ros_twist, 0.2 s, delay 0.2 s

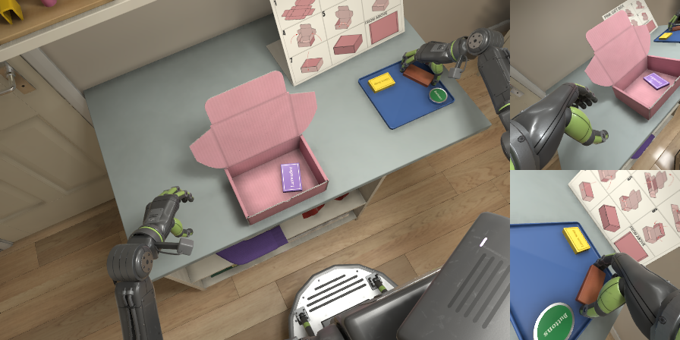R 606 -459 867, 1 -1 -100, 87 49 0, 84, tips 15 -1 124, 24 98 125, 7 98 124, -10 40 66, -22 39 59. L 435 332 1027, 4 -28 -96, -93 33 -14, 62, tips 15 -8 124, 21 -85 126, 4 -86 125, -12 -85 121, -27 -88 109. Base. Camera 125 211 1867, 38 -7 -92, -40 -91 -9

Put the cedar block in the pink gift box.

right_twist: {linear: {x: 0.000, y: 0.000, z: 0.000}, angular: {x: 0.00, y: 0.00, z: 0.00}}
right_gripper: {position: 0.066}
right_thumb: {thumb_x: 0.000, thumb_y: 0.038, thumb_z: 0.001}
right_index: {index_x: -0.001, index_y: -0.011, index_z: 0.001}
right_middle: {middle_x: 0.000, middle_y: -0.019, middle_z: 0.002}
right_ring: {ring_x: 0.000, ring_y: 0.000, ring_z: -0.010}
right_little: {little_x: 0.000, little_y: 0.000, little_z: -0.010}
left_twist: {linear: {x: 0.000, y: 0.000, z: 0.000}, angular: {x: 0.00, y: 0.00, z: 0.00}}
left_gripper: {position: 0.062}
left_thumb: {thumb_x: 0.000, thumb_y: 0.000, thumb_z: 0.000}
left_index: {index_x: 0.000, index_y: 0.000, index_z: 0.000}
left_middle: {middle_x: 0.000, middle_y: 0.000, middle_z: 0.000}
left_ring: {ring_x: 0.000, ring_y: 0.000, ring_z: 0.000}
left_little: {little_x: 0.000, little_y: 0.000, little_z: 0.000}
cmd_vel: {linear: {x: 0.000, y: 0.000}, angular: {z: 0.00}}
